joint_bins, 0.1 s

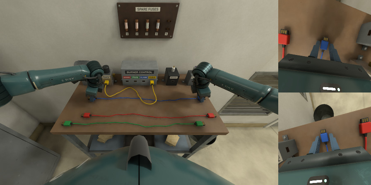R joints 66 48 -75 89 -126 97 -50, 515 -350 17, 8 -37 -92, -100 0 -9, 31. L joints 81 38 -96 88 -113 92 -37, 519 264 18, 8 36 -93, 100 0 8, 32. Torso joints 405. Base. Head 0 46. Camera 110 0 474, 70 0 -72, 0 -100 0

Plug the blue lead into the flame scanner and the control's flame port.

128 128 128 128 128 128 128 0 128 128 128 128 128 128 128 0 128 128 128 128 128 128
